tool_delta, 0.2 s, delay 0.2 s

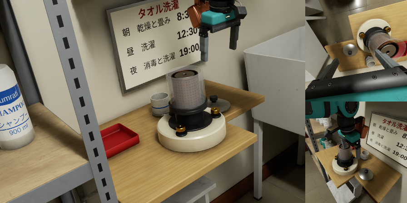R 153 273 921, -10 99 13, -81 0 -59, 110. Camera 518, -6 40 91, 99 16 0

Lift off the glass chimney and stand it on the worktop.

R477596502500501500500
